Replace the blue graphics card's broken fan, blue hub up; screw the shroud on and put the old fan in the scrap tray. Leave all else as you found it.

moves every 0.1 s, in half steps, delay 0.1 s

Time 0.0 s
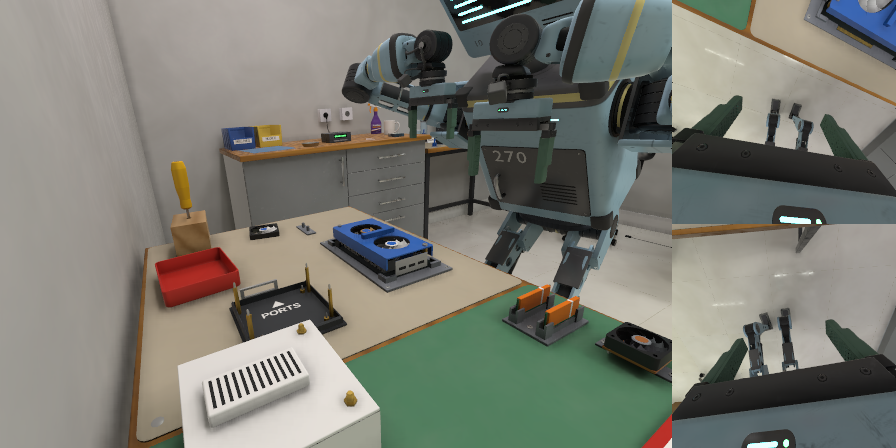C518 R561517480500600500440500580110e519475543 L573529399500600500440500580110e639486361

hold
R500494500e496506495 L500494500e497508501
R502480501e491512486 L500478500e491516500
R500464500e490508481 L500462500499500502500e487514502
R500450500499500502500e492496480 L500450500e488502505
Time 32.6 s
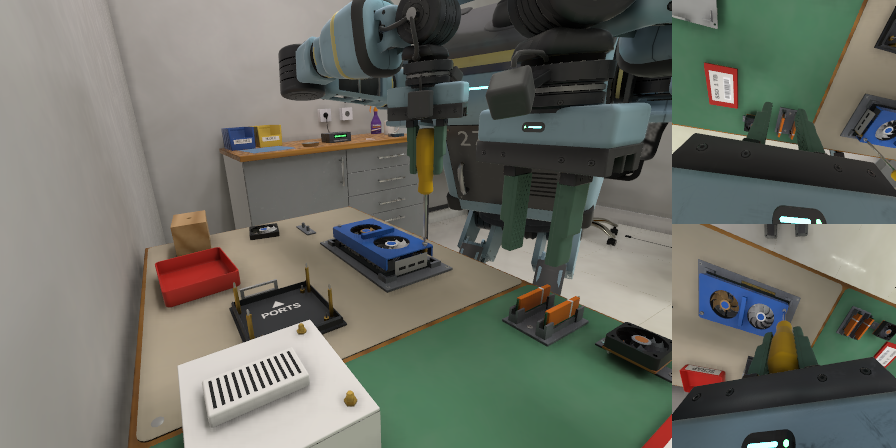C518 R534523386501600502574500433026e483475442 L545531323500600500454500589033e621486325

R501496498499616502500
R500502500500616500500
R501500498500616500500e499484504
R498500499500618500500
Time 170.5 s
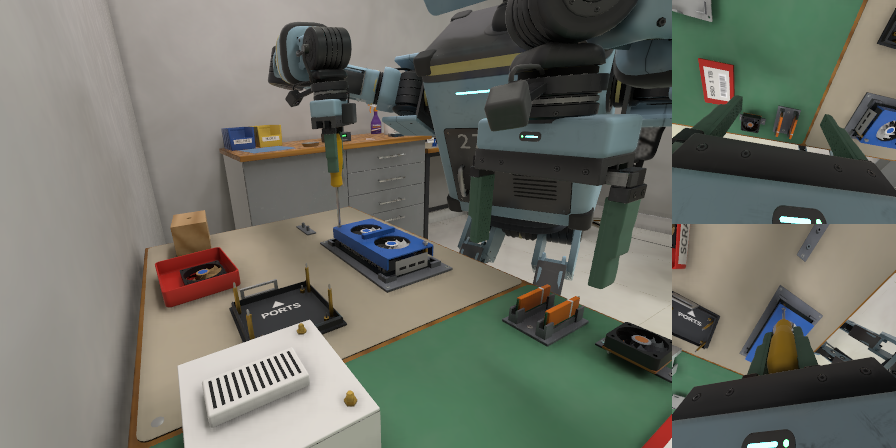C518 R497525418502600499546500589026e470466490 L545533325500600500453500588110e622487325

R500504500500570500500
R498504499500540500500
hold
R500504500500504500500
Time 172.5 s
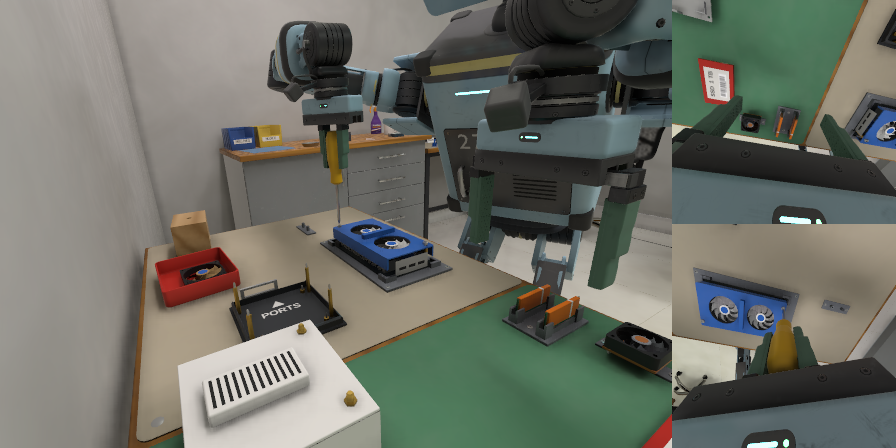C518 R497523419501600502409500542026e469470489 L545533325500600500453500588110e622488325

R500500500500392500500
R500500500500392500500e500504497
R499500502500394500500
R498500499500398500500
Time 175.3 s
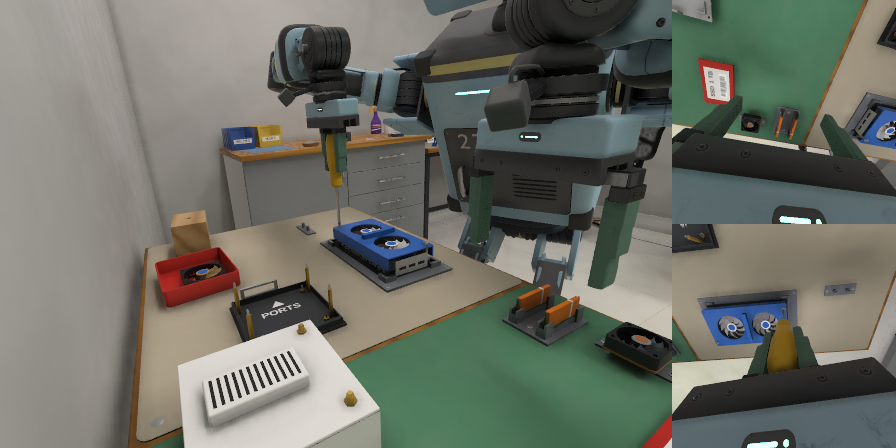C518 R497524418502600501440500580026e469470489 L545533325500600500453500588110e622488325

R500488500
R500488500
R500492500
R500496500
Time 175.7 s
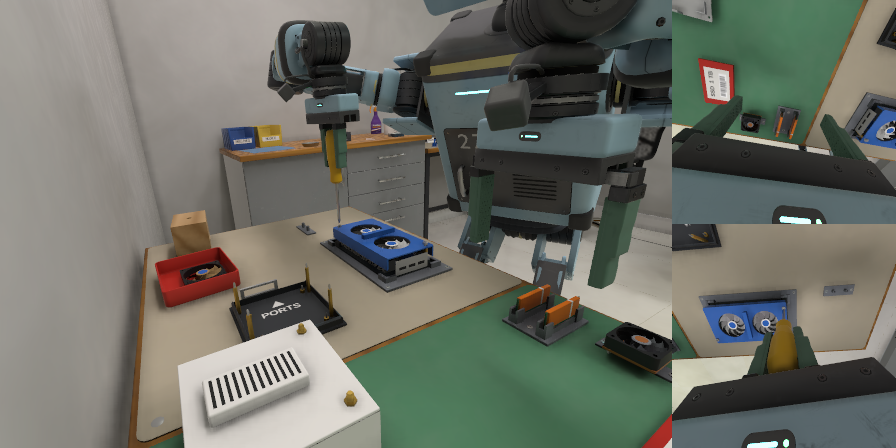C518 R497522418502600501440500580026e469469489 L545533325500600500453500588110e622487325

hold
hold
R500484500
R504470498500492500500
R516472487500466500500e505482481
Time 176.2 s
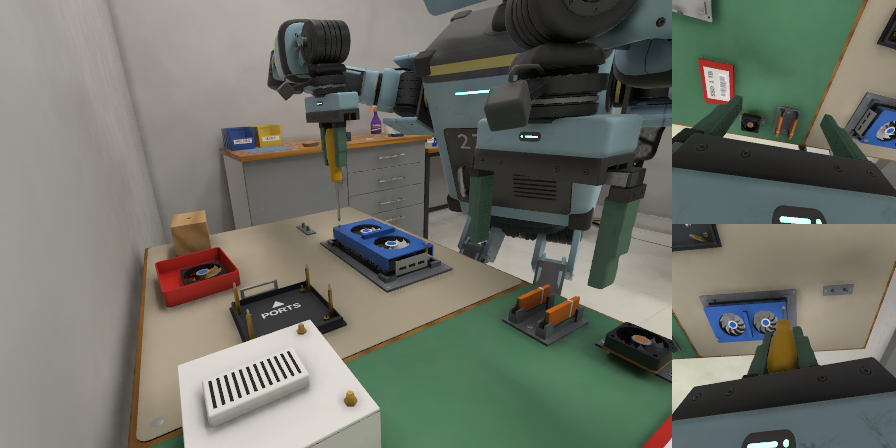C518 R497520418502600501439500580026e469468489 L545533325500600500453500588110e622487325

R527484476500436500500e506484464
R539494467500414500500e505494448
R543498462500402500500e506500441
R544502461500396500500e509502438
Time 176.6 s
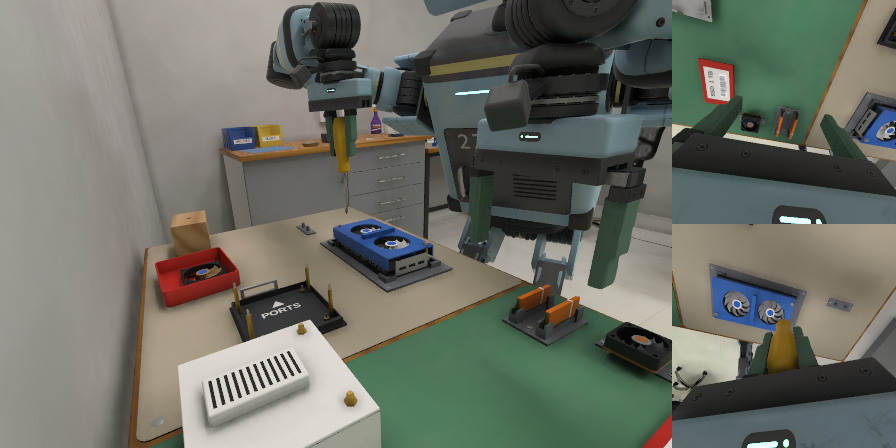C518 R502517414501600502413500549026e470466482 L545533325500600500453500588110e622487325

R544502461500394500500e510504439
R547500461500392500500e513504439
R545498459500394500500e515506440
R545500459500396500500e517508440
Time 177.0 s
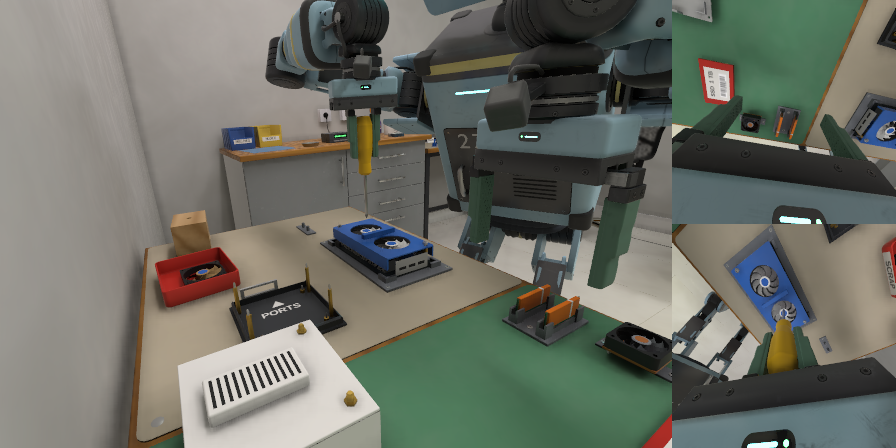C518 R512517405499600503404500473026e472466469 L545533325500600500453500588110e622487325

R545500459498394499500e519506444
R545500459498394499500
R545500462500394500500
R545500462500394500500e526508444
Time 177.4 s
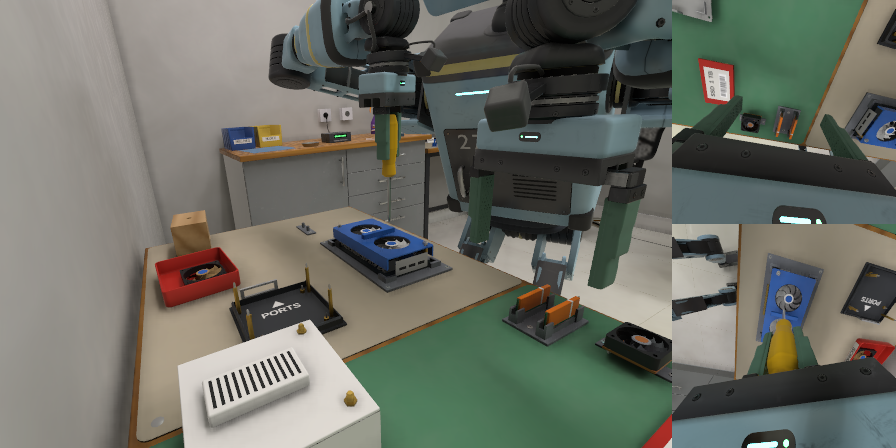C518 R523517396498600501459500409026e478469453 L545533325500600500453500588110e622488325

R544500461500396500500e527510447
R540500463498406499500e525508456
R534506471498420499500
R521514483500450500500
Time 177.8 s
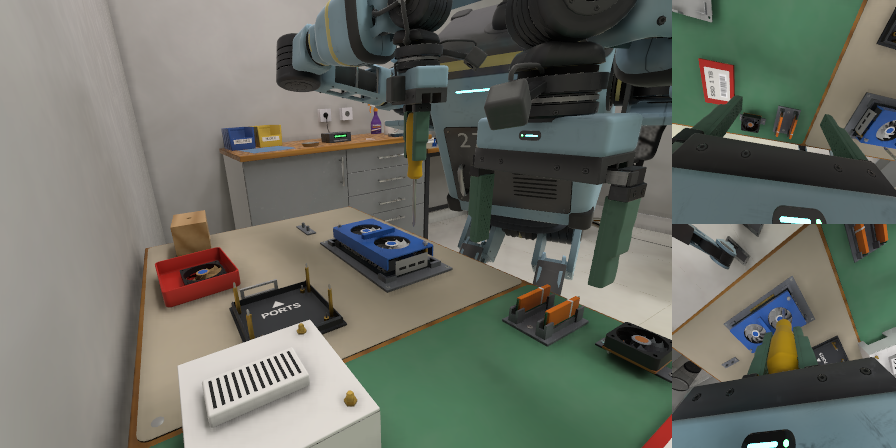C518 R531517388498600500522500403026e482470445 L545533325500600500453500588110e622487325

R509520492499478502500
R501518498
hold
hold
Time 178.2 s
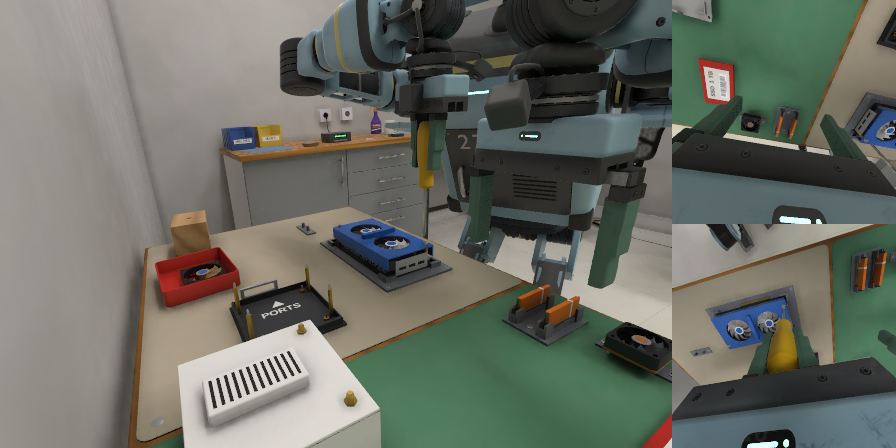C518 R533521386497600499544500410026e483473442 L545533325500600500453500588110e622488325

R500500500
R500502500
R503508500
R503514500
R503516500
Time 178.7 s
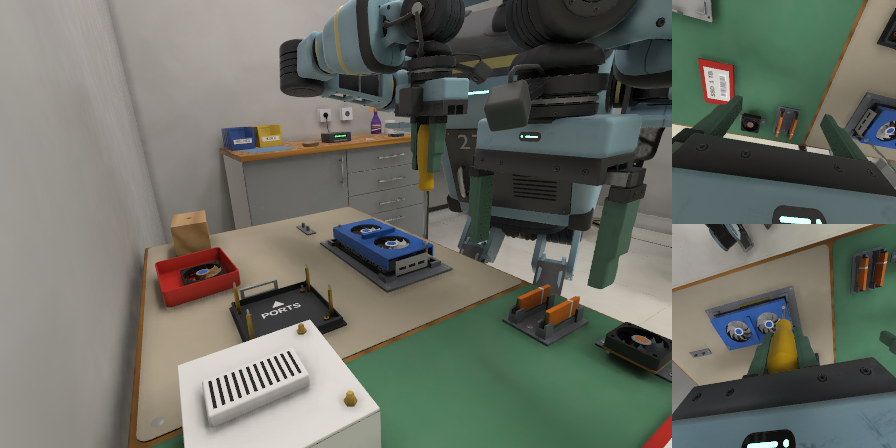C518 R534522386498600499544500410026e483473442 L545533325500600500453500588110e622488325

R500516500500504500500
R500510500500522500500
R500506500500546500500
R500506500500576500500e500490500
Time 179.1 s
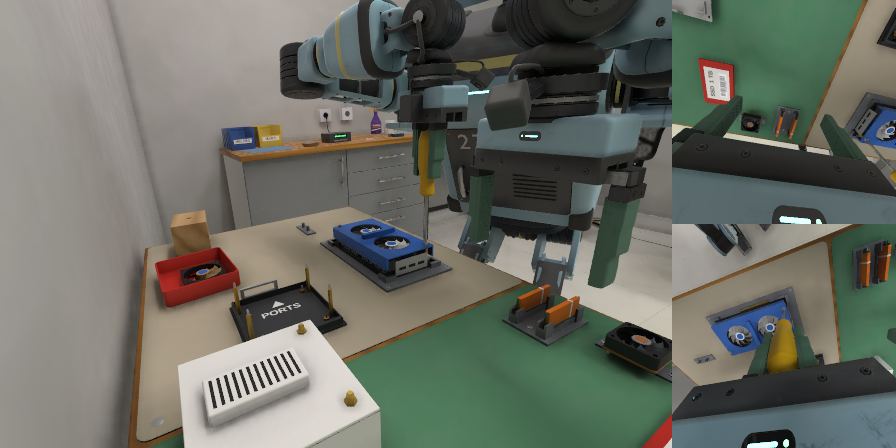C518 R534524386497600499529500404026e483475441 L545533325500600500453500588110e622488325

R499506502500598500500
R499506502500606500500
R500506500500608500500e502490501
R500506500500612500500
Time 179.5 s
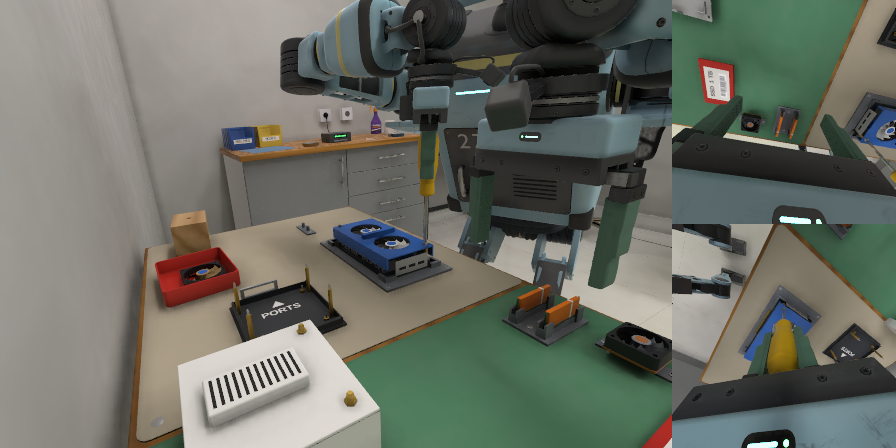C518 R534524386498600501457500410026e484472442 L545533325500600500453500588110e622488325

R500506500500612500500e504484501
R500506500500610500500
R500506500500610500500
R500506500500610500500
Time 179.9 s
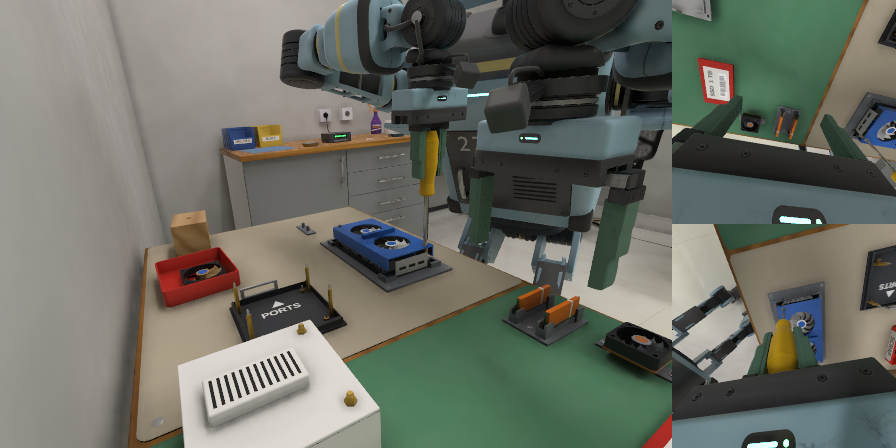C518 R534524386499600502405500469026e484469442 L545533325500600500453500588110e622488324

R500506500500610500500e501482506
R500506500498608499500
R500506500498610499500
R501506498500610500500e501486506
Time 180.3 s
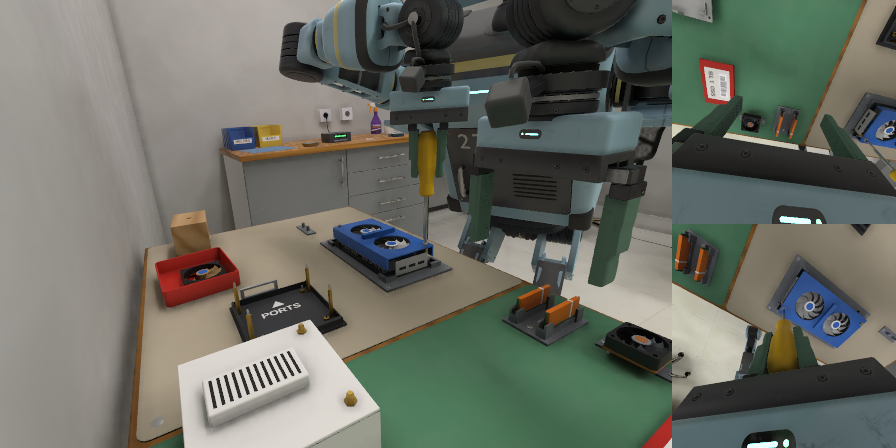C518 R534524386501600502411500547026e485465443 L545533325500600500453500588110e622488325

R501506498500610500500
R501506498500610500500e502480507
R500506500498610499500
R500506500498610499500
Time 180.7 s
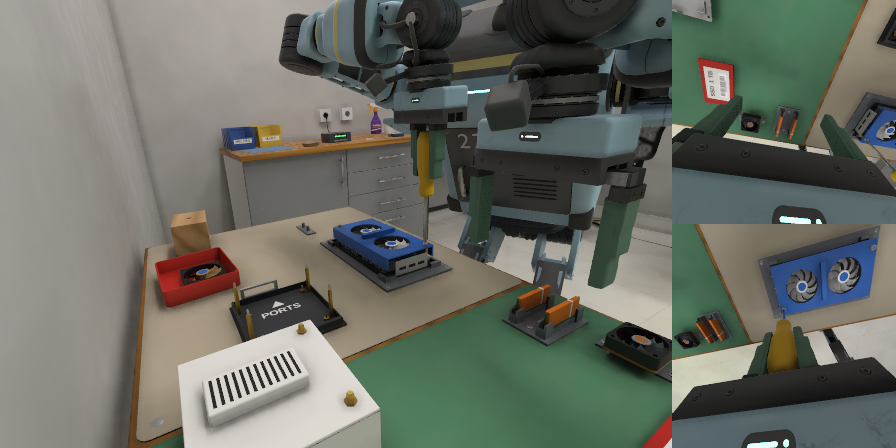C518 R534524386502600501473500596026e485461445 L545533325500600500453500588110e622487325

R501506498498606499500e505480507
R501506498500588500500
R501506498500566500500
R501506498500536500500
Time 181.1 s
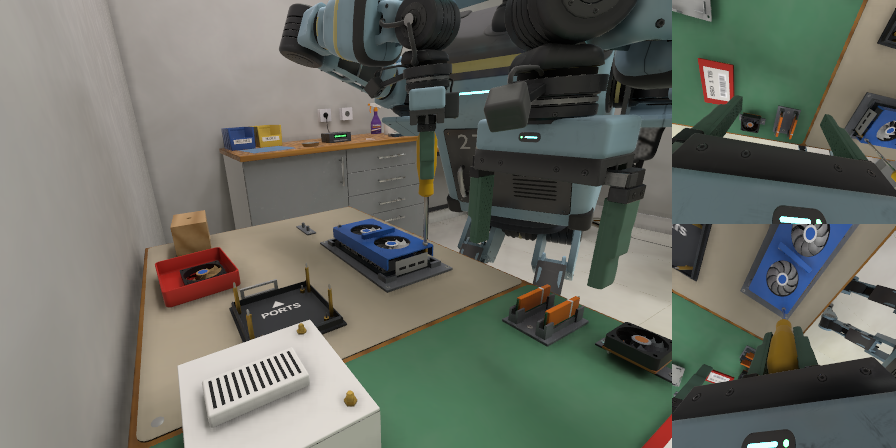C518 R534524386502600500535500594026e486457446 L545533325500600500453500588110e622488325

hold
hold
R500498500498494499500
R500490500498484499500
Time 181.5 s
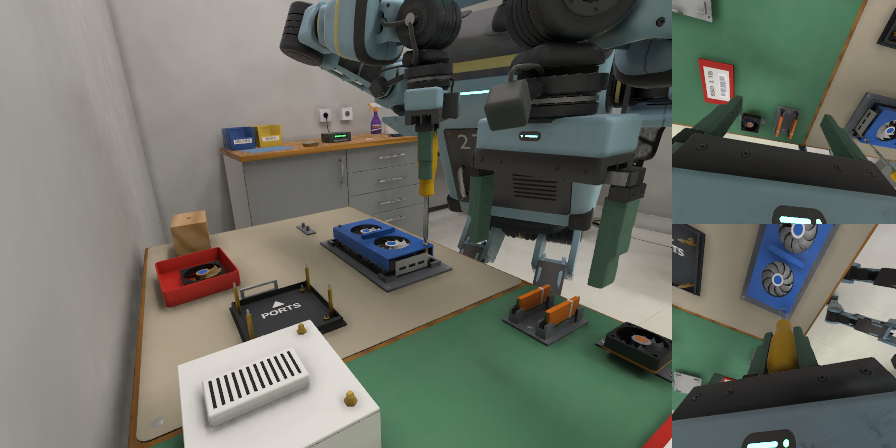C518 R534524386502600500540500592026e487457445 L545533325500600500453500588110e622488325

R500488500500464500500e499500502
R500494500500444500500e498504499
R500500500500418500500
R499500502500398500500
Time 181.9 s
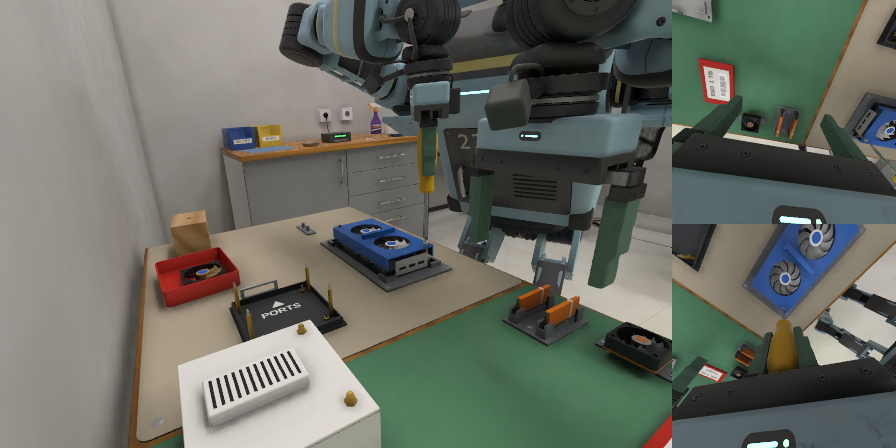C518 R534522386502600500500500600026e486459445 L545533325500600500453500588110e622487325

R499500502500386500500e495522493
R500498500500386500500
R500498500500384500500
R500502500500384500500e498520493
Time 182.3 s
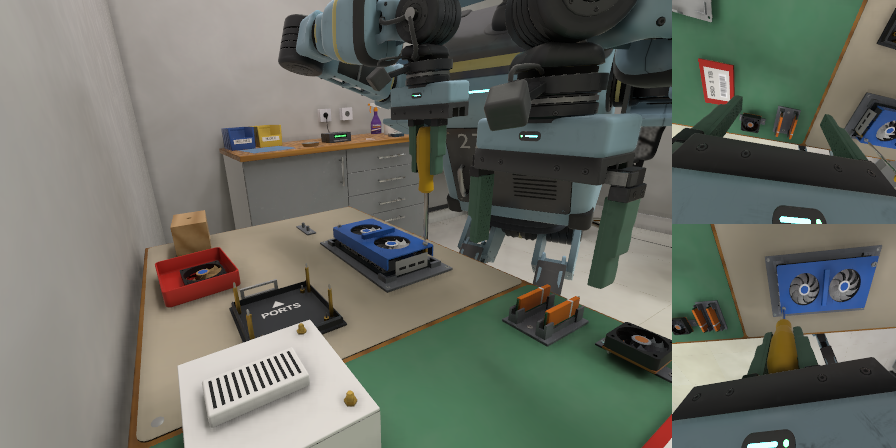C518 R534522386502600501425500566026e485464444 L545533325500600500453500588110e622487325

R500502500500382500500
R500498500500384500500
R500498500500384500500e498514496
R500500500500384500500
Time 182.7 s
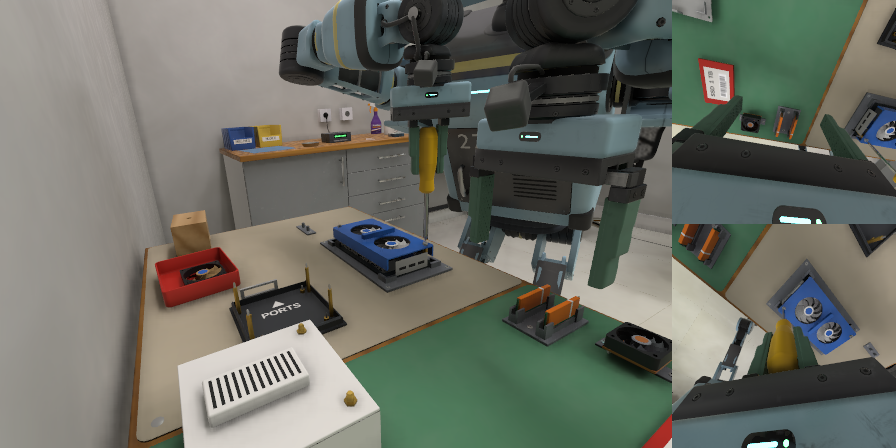C518 R534522386500600502401500486026e484468443 L545533325500600500453500588110e622487325

R500502500500384500500
R500502500500382500500e497518498
R498498499500384500500
R500498500500384500500e500510497
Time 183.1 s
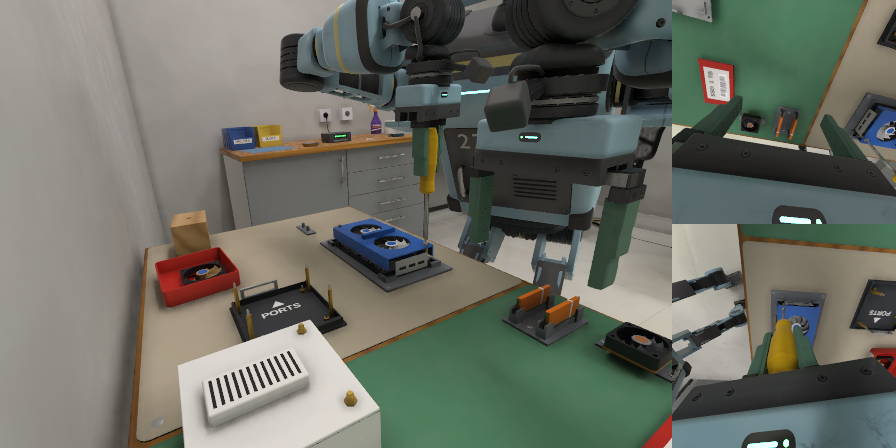C518 R534523386499600501437500422026e484471442 L545533325500600500453500588110e622487325

R500500500500384500500
R500500500499384502500
R500500500500384500500e497512500
R500500500500384500500
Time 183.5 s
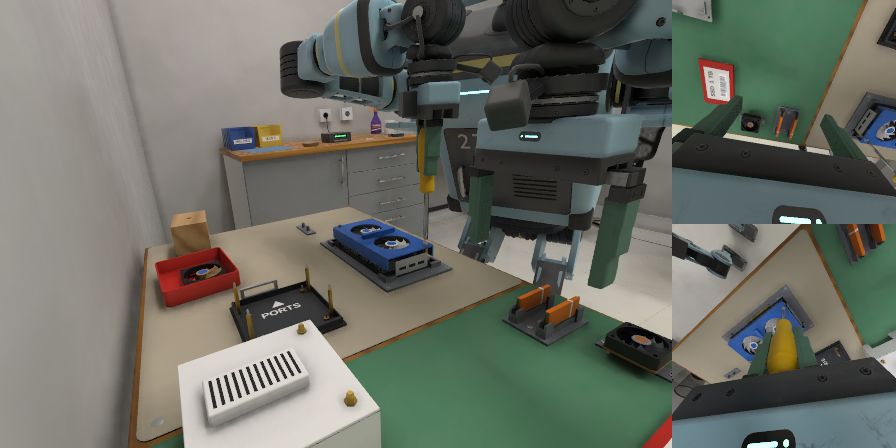C518 R534522386498600500528500404026e483475442 L545533325500600500453500588110e622487325

R500500500500384500500
R500500500500388500500e496514502
R500500500500406500500
R501500498500430500500
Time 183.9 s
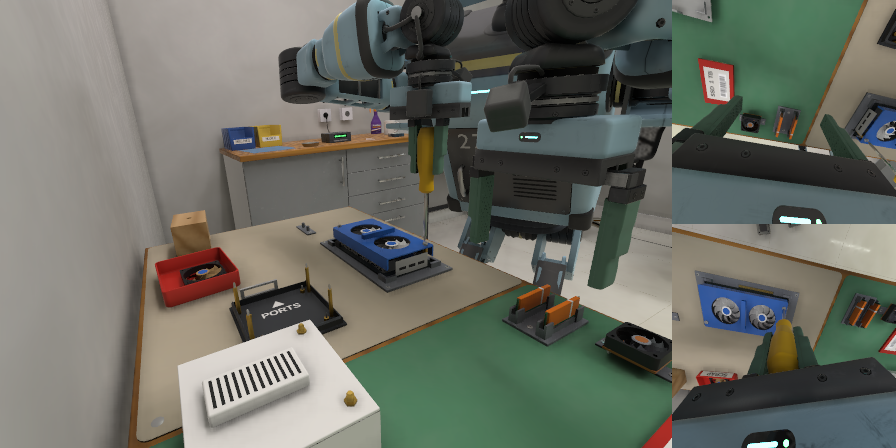C518 R534522386499600498588500452026e483477442 L545533325500600500453500588110e622488325

R501506498500462500500
R500514500500490500500
R500512500500522500500e499500502
R500504500500548500500e502488501
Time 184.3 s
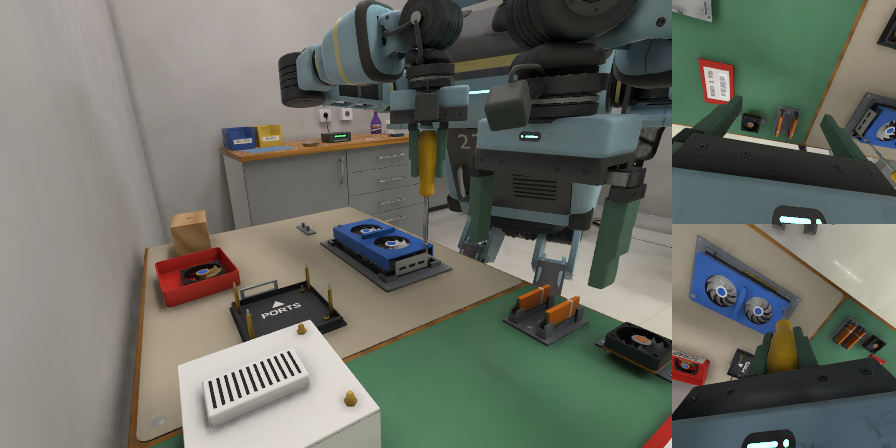C518 R534524386499600498592500462026e483479442 L545533325500600500453500588110e622487325

R500504500500578500500
R500504500500600500500
R500504500500608500500
R500504500500610500500e500490500
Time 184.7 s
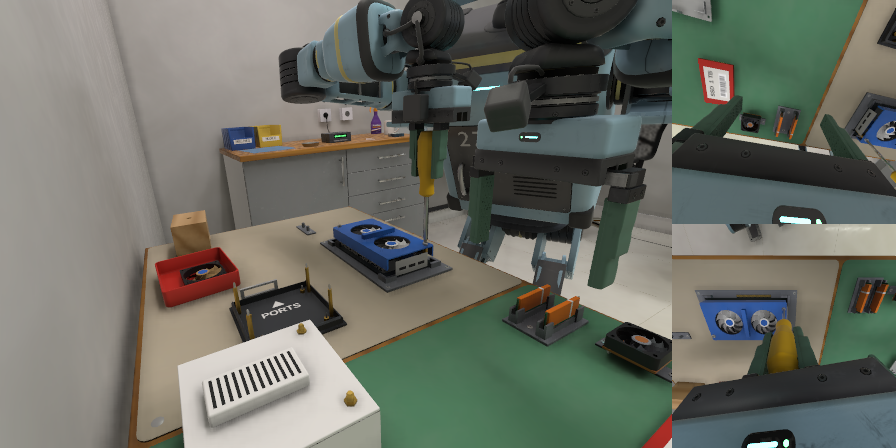C518 R534524386498600499549500413026e483477441 L545533325500600500453500588110e622487325

R500504500500612500500
R500504500500612500500
R500504500500610500500e502484501
R500504500500610500500
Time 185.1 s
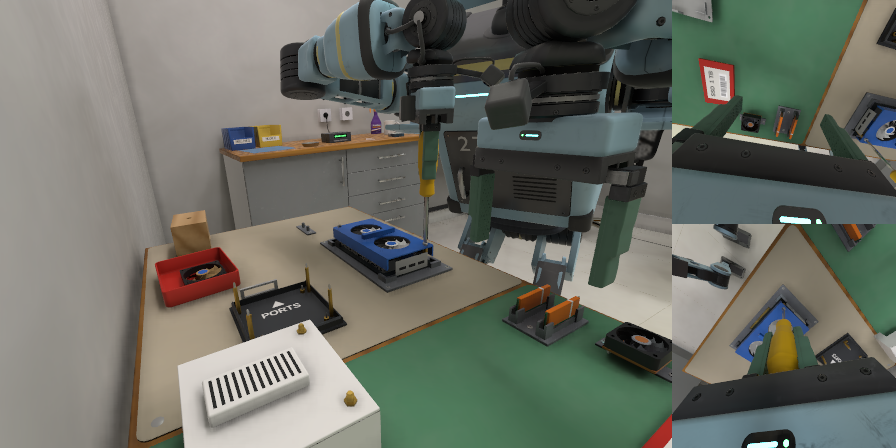C518 R534524386498600501471500404026e484474441 L545532325500600500453500588110e622488325

R500504500500612500500
R500504500500610500500e499490504
R500504500500610500500
R500504500500612500500e502482504
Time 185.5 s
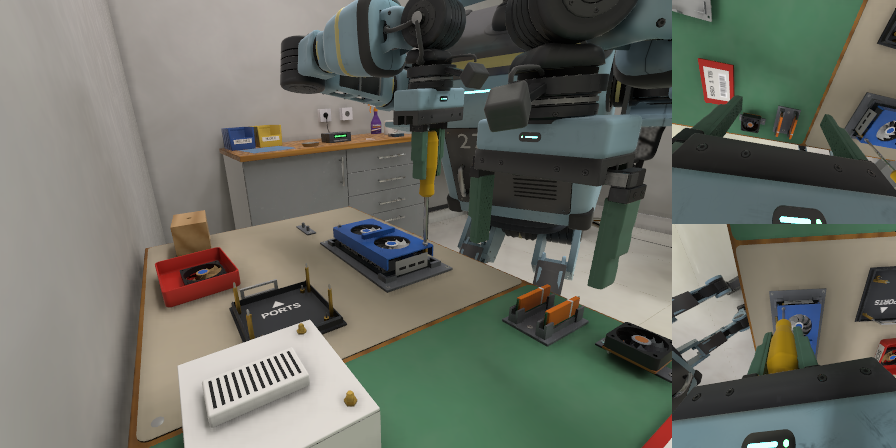C518 R534524386499600502410500455026e484471442 L545533325500600500453500588110e622487325

R500504500500610500500
R500504500500610500500
R500504500500610500500
R500504500500610500500e499484507
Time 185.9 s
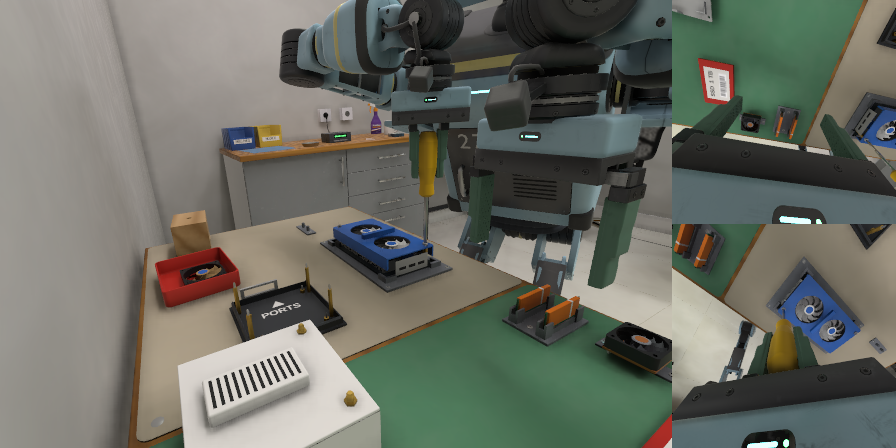C518 R534524386500600502403500525026e484469442 L545533325500600500453500588110e622488325

R500504500500610500500
R500504500500610500500
R500504500499610502500e502480507
R500504500499610502500
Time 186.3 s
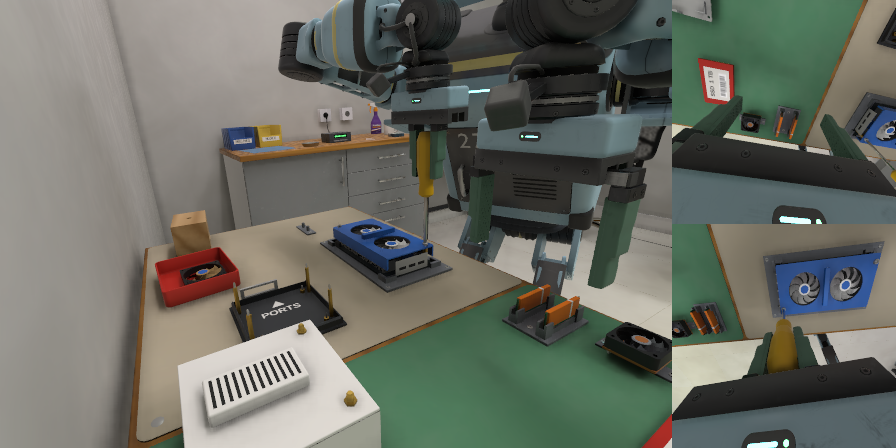C518 R534524386502600501460500592026e484464444 L545533325500600500453500588110e622487325

R500504500500612500500e505476507
R498504499500608500500
R498504499500588500500
R500504500500564500500
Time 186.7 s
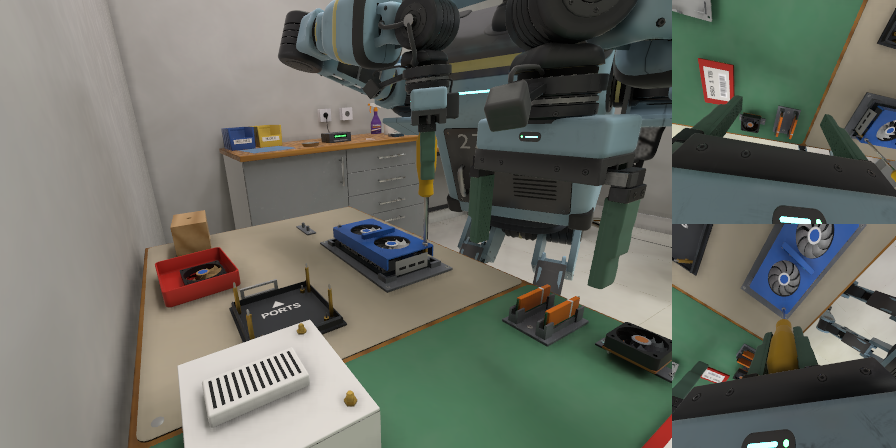C518 R534524386502600499533500594026e485460445 L545533325500600500453500588110e622487325

R500504500500536500500
hold
hold
R500496500500492500500
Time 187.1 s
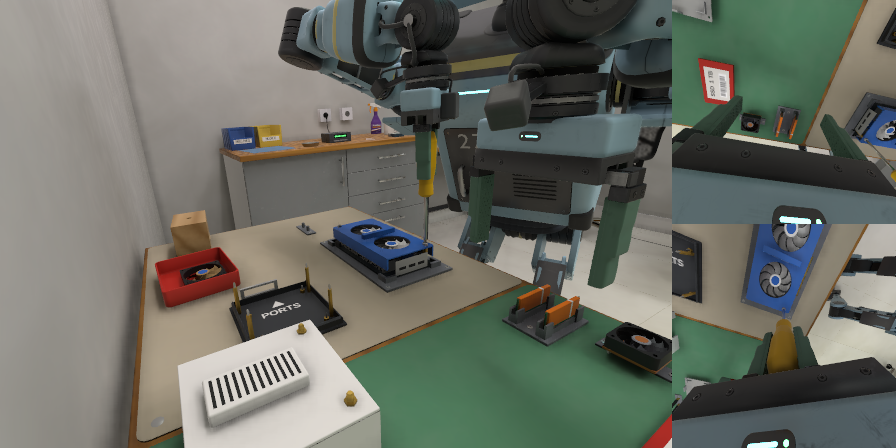C518 R534524386502600499548500588026e485459446 L545533325500600500453500588110e622487325

R500490500500482500500
R500490500500466500500e503494500
R500494500500446500500e500506497
R500498500500418500500
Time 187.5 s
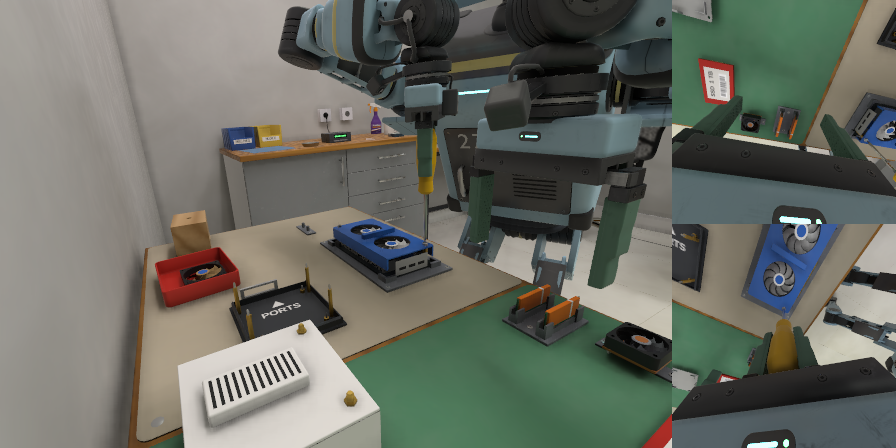C518 R534522386502600499525500597026e485459446 L545533325500600500453500588110e622487325

R500500500500396500500e495524493
R500500500500386500500
R500500500500384500500e498518493
R500500500500384500500
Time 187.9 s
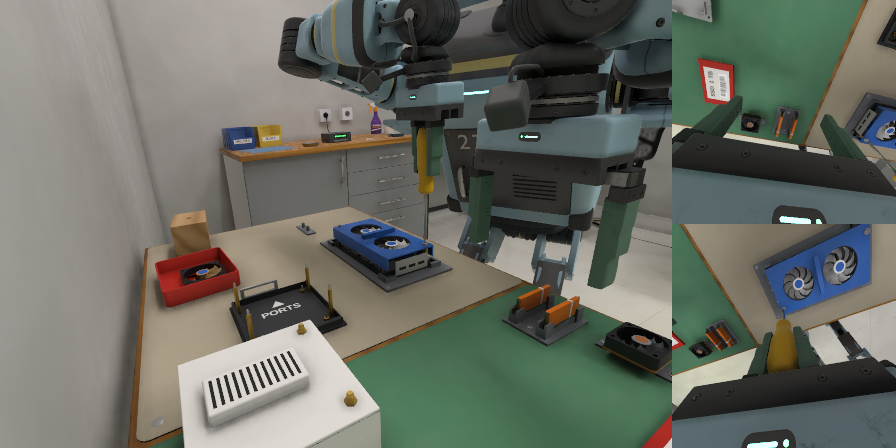C518 R534523386502600501448500585026e484464444 L545533325500600500453500588110e622488325

R500500500500384500500
R500500500500384500500e498520493
R500500500500382500500
R500500500500384500500e502510494
